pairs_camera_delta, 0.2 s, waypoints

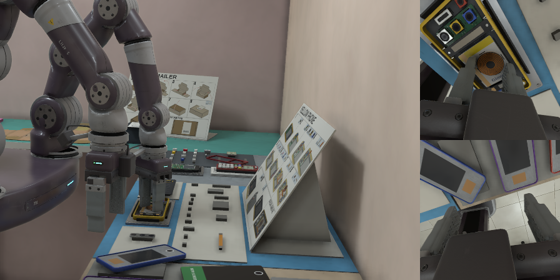R -185 136 1008, -5 98 19, -18 18 -97, 94. L -147 161 1408, -5 98 19, 69 17 -70, 40. Base. Camera 455, 5 -98 -19

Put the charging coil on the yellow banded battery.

L: position x=+0 y=-1 z=+0 rotation rx=-0.1 ry=+0.0 rz=-0.2 | base forward=+0 left=+0 turn_left=+0.0
